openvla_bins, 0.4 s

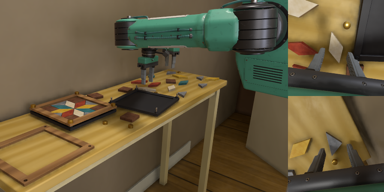R 160 -191 1699, -4 94 33, -54 -30 79, 51. L 16 -76 1352, -4 95 32, -59 23 -77, 52. Base. Camera 1280, 4 -94 -33

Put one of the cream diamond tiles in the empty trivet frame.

127 150 135 126 126 128 118 126 149 136 130 128 129 121 128 128 128
